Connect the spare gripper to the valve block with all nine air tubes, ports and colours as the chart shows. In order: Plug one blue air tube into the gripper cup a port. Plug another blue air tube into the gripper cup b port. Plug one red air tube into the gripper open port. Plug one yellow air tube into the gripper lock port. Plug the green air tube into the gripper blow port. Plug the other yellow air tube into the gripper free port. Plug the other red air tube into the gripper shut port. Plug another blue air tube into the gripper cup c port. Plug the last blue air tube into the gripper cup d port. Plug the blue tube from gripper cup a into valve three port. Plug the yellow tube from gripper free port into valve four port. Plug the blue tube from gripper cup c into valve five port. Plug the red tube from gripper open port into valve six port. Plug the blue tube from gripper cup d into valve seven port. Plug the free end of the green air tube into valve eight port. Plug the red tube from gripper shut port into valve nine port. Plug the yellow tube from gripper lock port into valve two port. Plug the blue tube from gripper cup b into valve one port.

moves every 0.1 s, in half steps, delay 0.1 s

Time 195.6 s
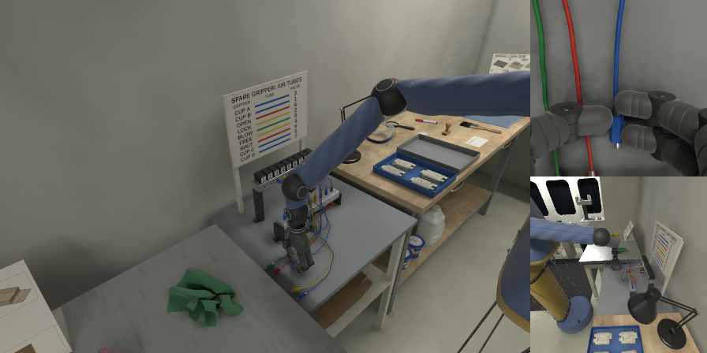C533 R510735451499600500555500417004t500483659i515506661m485513660e588591491

R500496498
R500486498
R500472498t500504498
R502458498t500505498i500497498m500497499
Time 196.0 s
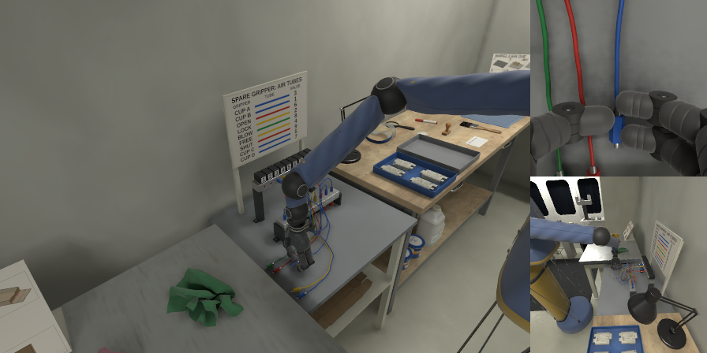C533 R510731451499600500555500417003t500485659i515507661m485513660e589589492

R504452501i500496497m500496498
R506452503t500506497e531458534
R504464501i500495497m500495498
R500484498t500506497i500494497
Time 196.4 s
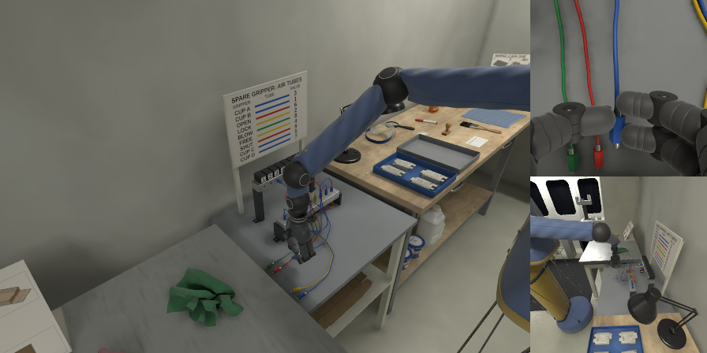C533 R512722452499600500555501417002t500486659i515507661m485513660e590581495

hold
Rt500507496
Rm500494497
R500484500500504500500t500509495i500492495m500493496
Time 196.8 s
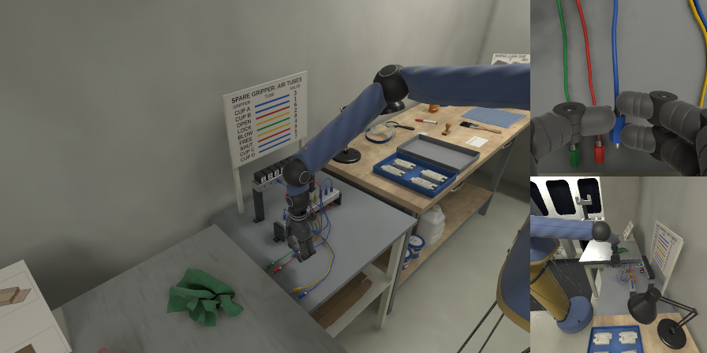C533 R511721452499600500555500417002t500486659i515507661m485513660e590581495

R501454506498516500500
R502424514498526502500m500492496
R505404521497534504500t500510495i500491495
R504390525495540503500t500510494i500491494m500491495e568440554
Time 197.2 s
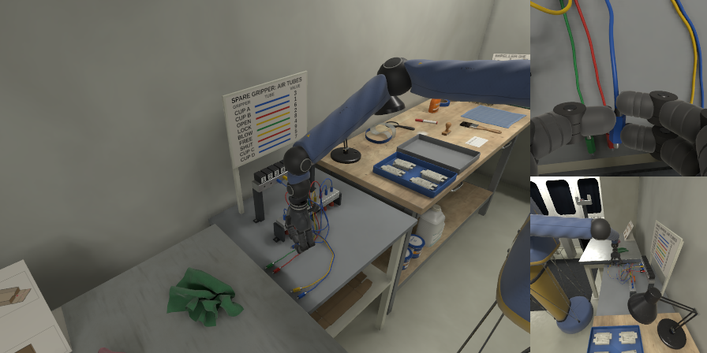C533 R512706455497600499539500408002t500486659i515507661m485513660e596574501

R505386529496542501500t500511494i500490494e572438553
R507390544496546501500
R514404559493550503500
R521416583491552503500t500512492i500489493m500489494e607462561
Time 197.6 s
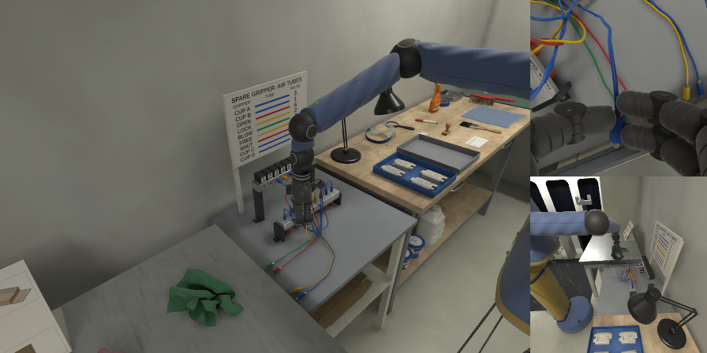C533 R514682465493600497506497400002t500486659i515507661m485513660e608562509

R530444598492552501500e610476555
R532466609492550501500e615496554
R536488612492546501500t500513492i500488493m500488494e613508549
R533492617492544501500
